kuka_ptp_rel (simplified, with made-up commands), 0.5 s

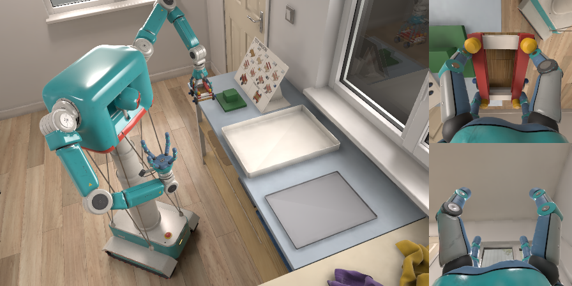R joints 31 29 -63 87 41 103 121, 362 -171 363, -1 0 100, 100 0 1, 120, tips 0 -67 123, 66 0 124, 0 66 123, -67 0 123. L joints 49 116 -93 129 -97 44 -67, 213 513 160, 0 0 -100, -6 -100 0, 112, tips 0 63 124, 62 0 124, 0 -62 124, -62 0 124. Torso joints 533. Base. Camera 947 -902 1203, -32 66 -68, 92 38 -6

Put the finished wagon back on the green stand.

R: PTP_REL {A1 -0.04, A2 0.06, A3 0.00, A4 0.10, A5 -0.02, A6 0.01, A7 -0.02}
R: GRIP(120.1)
L: PTP_REL {A1 2.89, A2 -12.10, A3 4.89, A4 -24.72, A5 10.87, A6 10.60, A7 -13.54}
L: GRIP(97.0)
